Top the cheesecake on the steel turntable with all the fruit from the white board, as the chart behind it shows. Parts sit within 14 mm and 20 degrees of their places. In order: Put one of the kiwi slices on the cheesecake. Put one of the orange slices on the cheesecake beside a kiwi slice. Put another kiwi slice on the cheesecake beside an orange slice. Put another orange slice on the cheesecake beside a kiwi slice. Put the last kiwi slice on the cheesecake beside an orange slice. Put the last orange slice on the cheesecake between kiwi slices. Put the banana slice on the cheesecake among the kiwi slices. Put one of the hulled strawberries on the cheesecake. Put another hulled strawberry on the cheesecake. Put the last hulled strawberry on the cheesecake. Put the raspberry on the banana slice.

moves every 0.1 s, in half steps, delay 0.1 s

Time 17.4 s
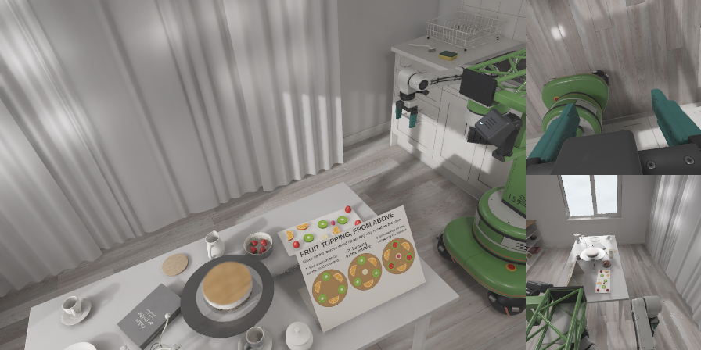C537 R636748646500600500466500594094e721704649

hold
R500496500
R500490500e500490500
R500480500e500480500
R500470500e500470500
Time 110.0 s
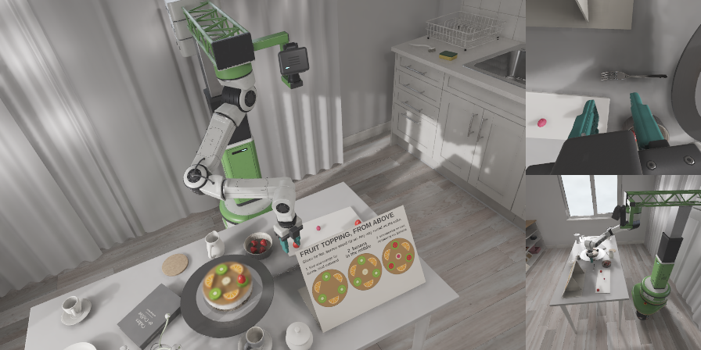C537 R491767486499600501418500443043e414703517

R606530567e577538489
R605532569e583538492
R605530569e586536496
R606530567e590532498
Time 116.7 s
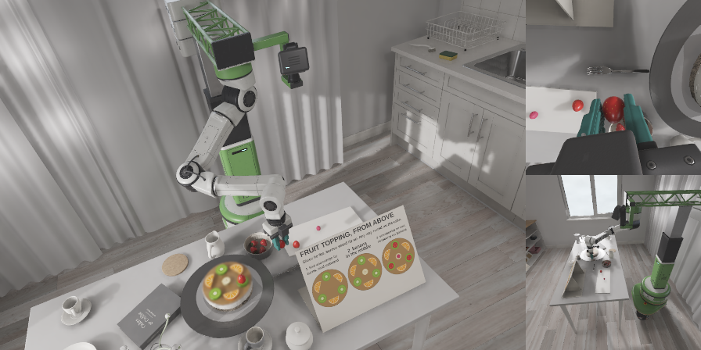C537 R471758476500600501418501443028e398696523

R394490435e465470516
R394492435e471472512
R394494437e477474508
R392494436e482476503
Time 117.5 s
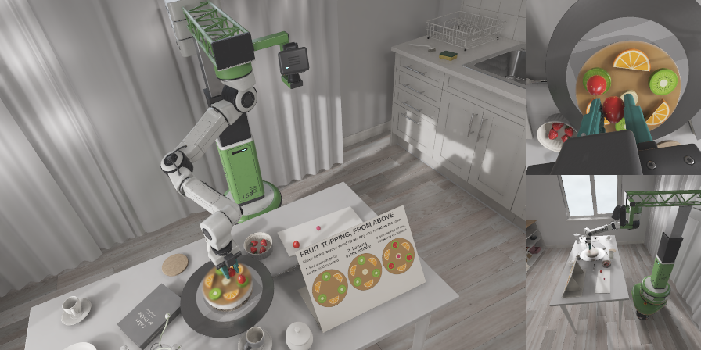C537 R428757448500600501417501444028e390686524

R438512464e511494487
R454520475
R477532486
R492540493
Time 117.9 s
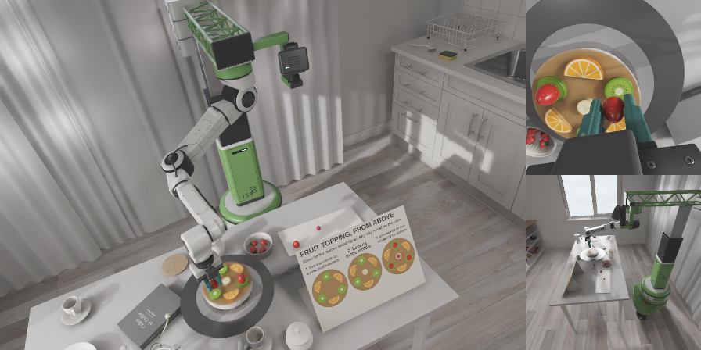C537 R416760441500600501417501444028e393686522

R500534498
R500522502500500500512
hold
R500502500
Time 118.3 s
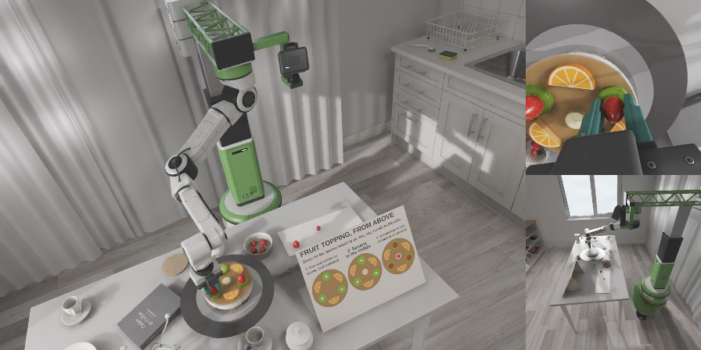C537 R416766441500600501418501443028e395689522

hold
hold
hold
hold
R500484500
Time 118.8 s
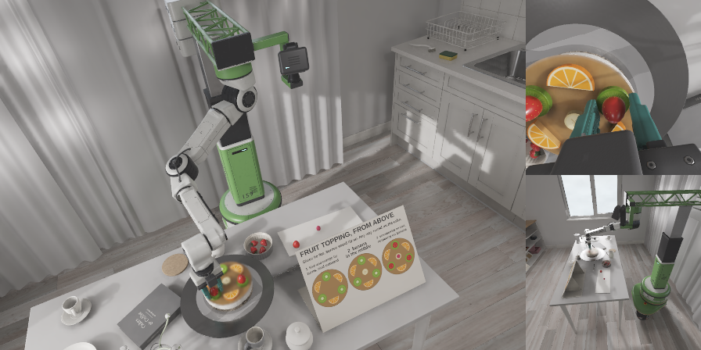C537 R416766440500600501418501443040e395689521

R500470500
R502452502
R507446509e479472507
R530450528e473478516
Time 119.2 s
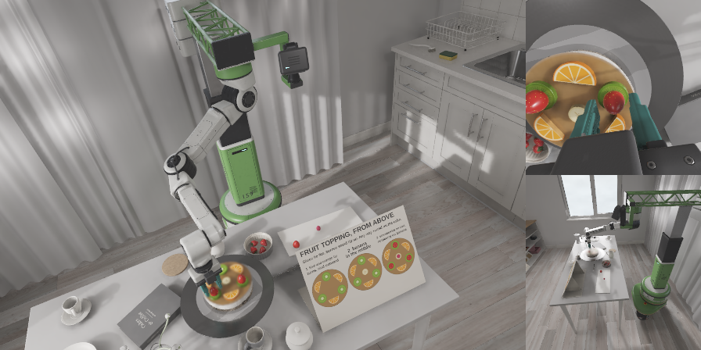C537 R416759441500600501418501443040e392685522

R555466552500500500503e472494524
R579486572e476512530
R590500584e482520531
R598514589
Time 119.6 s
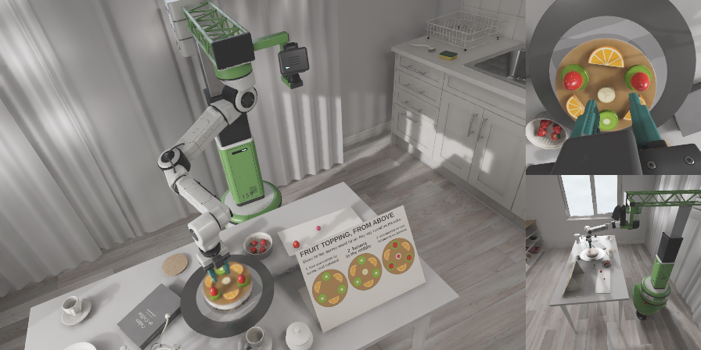C537 R429753452500600500418500443043e387686528

R598522589
R598530587
R594534587e515542511
R592540587e520542507
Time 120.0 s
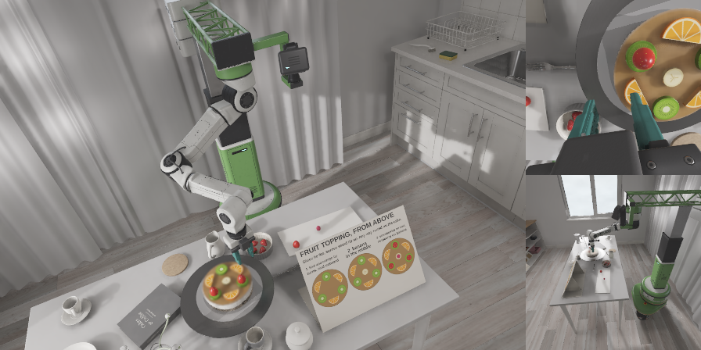C537 R451759474500600500418500443043e388695532

R592546585e528546504
R591550582
R589554580
R587560580
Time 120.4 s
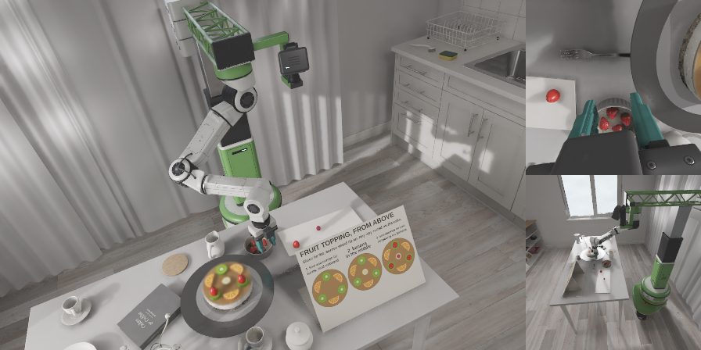C537 R469770492500600500418500443043e395705533

R585562578
R577558569
R564552559
R543540541e530526502
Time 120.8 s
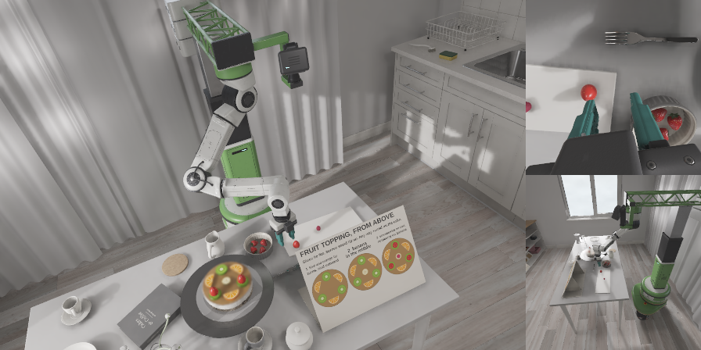C537 R484781505500600501418500443043e405717535

R526524526
R513510511
hold
R500500500
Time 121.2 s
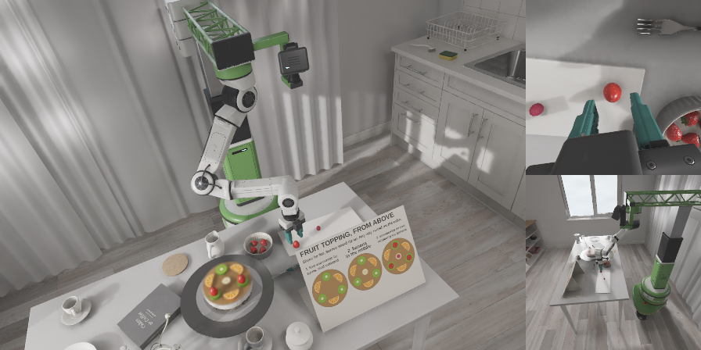C537 R489786510500600500418500443043e408719535

hold
hold
R500510500
R500524500
R500540500
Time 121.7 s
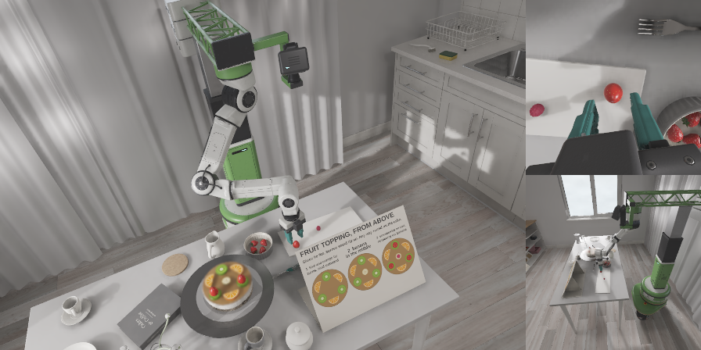C537 R489788510500600501418500443043e408719536

R500546500500500500497
R500538502
R500524502
R500510500
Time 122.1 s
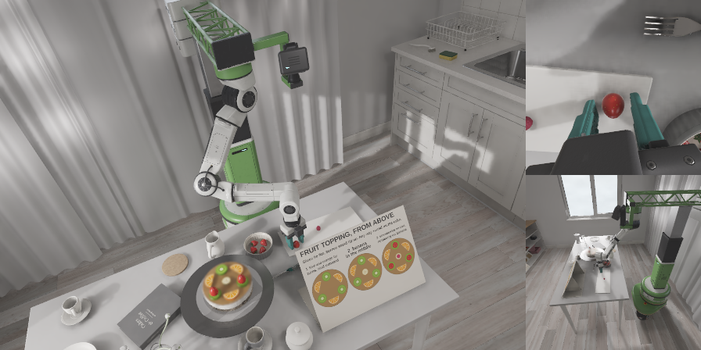C537 R489795510500600501418500443043e409721537

hold
R500500500500500500497
hold
R500500500500500500497
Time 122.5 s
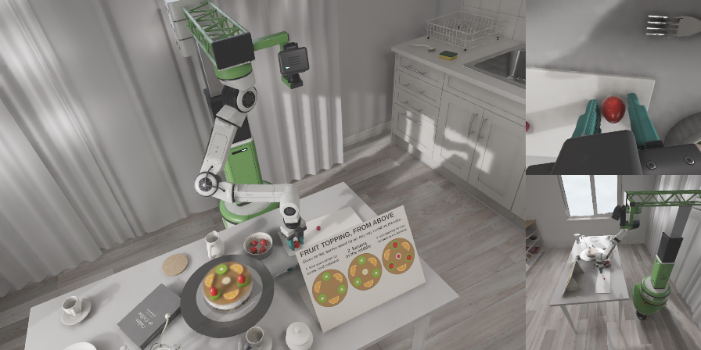C537 R489796510500600501418500443037e409722537

hold
R500498500500500500497
hold
R498500500500500500497
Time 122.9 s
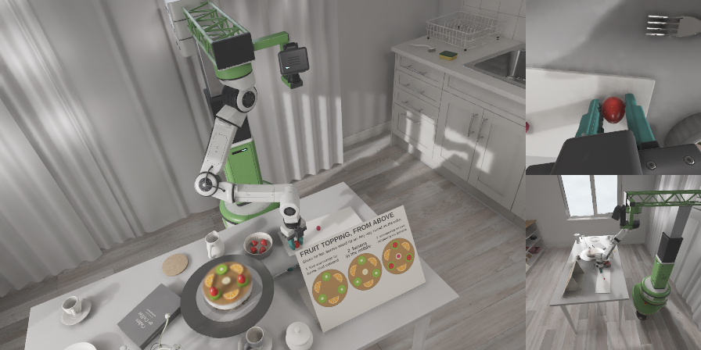C537 R489796510500600501418500443031e409722537

R498500500
hold
R500498500
R500492500
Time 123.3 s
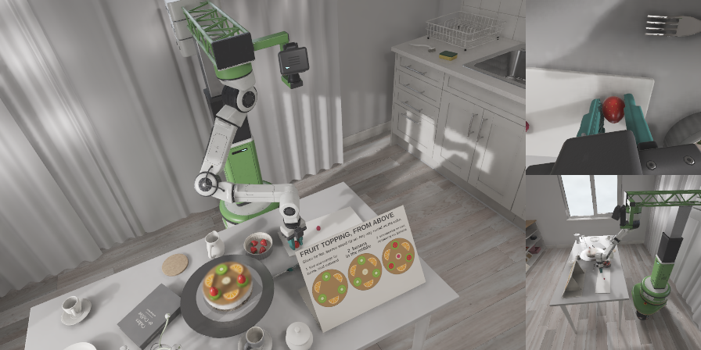C537 R489796510500600501418500443029e409721537

R500480500
R500462500
R500450500
R500450500500500500497
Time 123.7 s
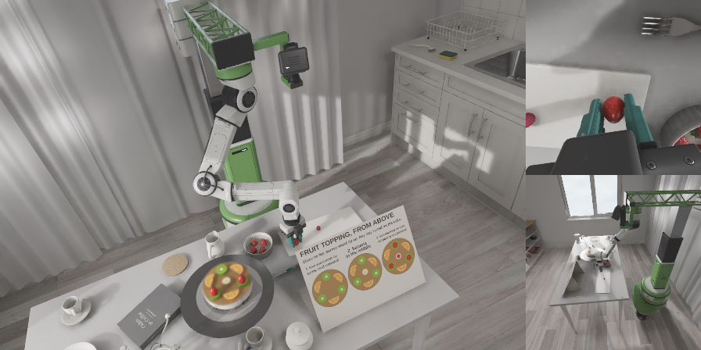C537 R489789510500600501418500443028e408720536

R500460500500500500496
R500476500500500500509
hold
hold
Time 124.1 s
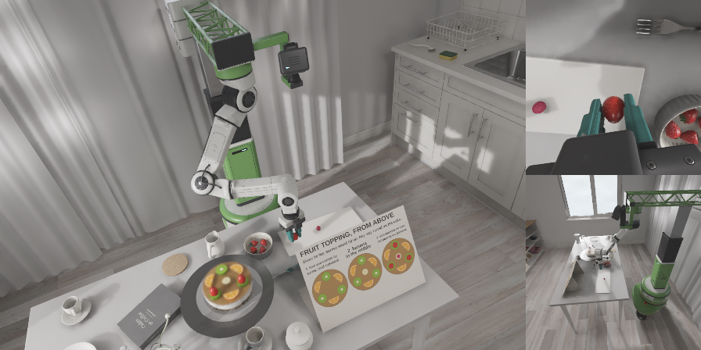C537 R489784510500600501418500443027e407719536

R500500500500500500497
hold
hold
R500500500500500500509
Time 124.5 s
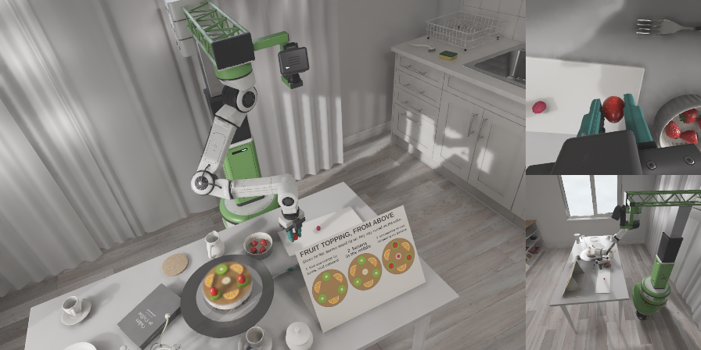C537 R489784510500600501418500443028e407719536

hold
hold
R500500502500500500497
R500500502500500500496
R500498500500500500509
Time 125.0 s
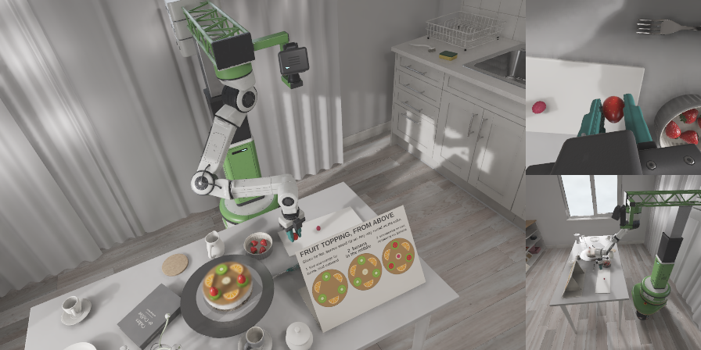C537 R489784510500600501418500443028e407719536

hold
hold
hold
R500500500500500500497
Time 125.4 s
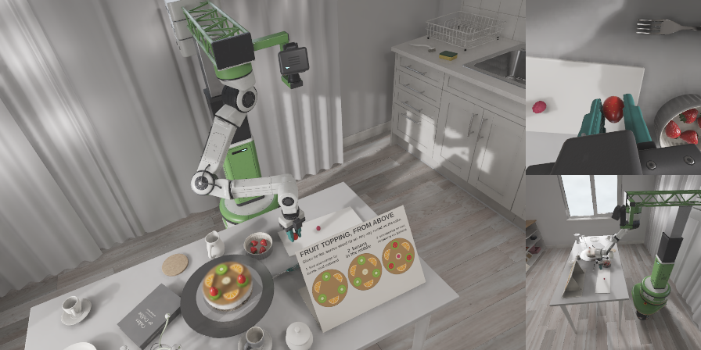C537 R489784510500600501418500443027e407719536

R500500500500500500509
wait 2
R490494495
R477484486
R454470473
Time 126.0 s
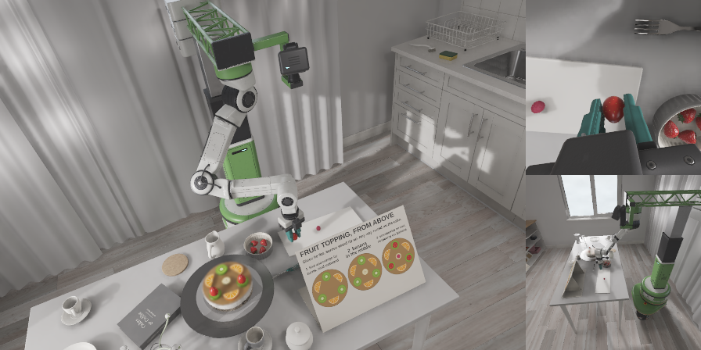C537 R485782508500600501418500443027e405717536

R434460461e450458501
R415452448e440446502
R404446441
R398446439
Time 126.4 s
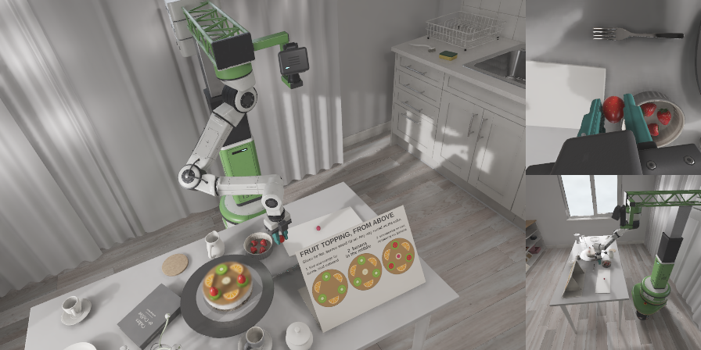C537 R470773498500600501418500443028e394707536

R396448439
R396452437
R394454435
R392460434e463446509
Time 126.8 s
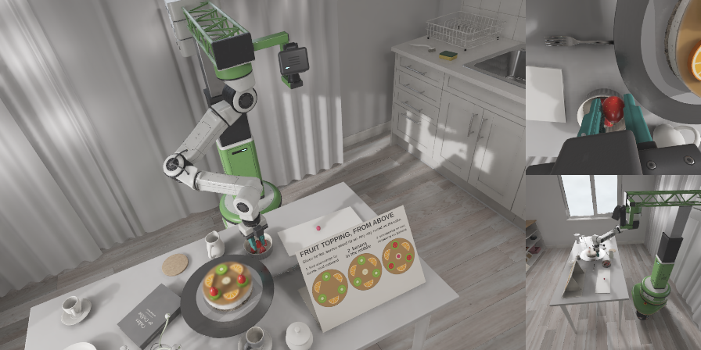C537 R448763484500600501418501443028e383696540

R392464436e470448506
R398472439e478458502
R408484444e486470501
R423500453
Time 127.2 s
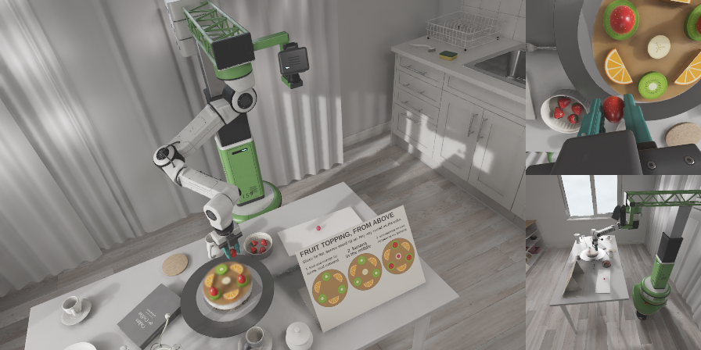C537 R427757471501600501418501443028e378687540

R440516464498500502500
R465534480
R486544493
R498536498
